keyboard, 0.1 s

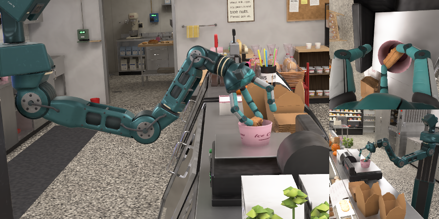R 252 325 1469, 45 85 -27, -72 53 44, 68, tips 0 -43 152, 36 21 153, -37 21 153. Camera 1727, -1 20 98, 100 5 0

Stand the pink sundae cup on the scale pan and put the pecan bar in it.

> r2 z7 thumb 0 -2 0 index 4 2 0 middle -4 2 0
